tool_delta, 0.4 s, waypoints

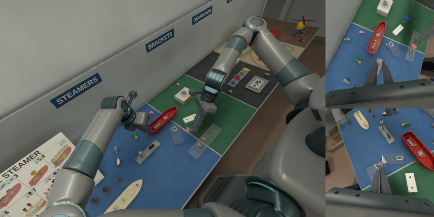R 83 674 431, -32 90 -30, -16 26 95, 5. L -142 631 413, 23 94 24, 95 -17 -26, 17. Base. Camera 786, -8 76 65, 99 11 0

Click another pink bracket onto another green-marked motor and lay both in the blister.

R489440534466479579495 L438374473520478453500 B500500500
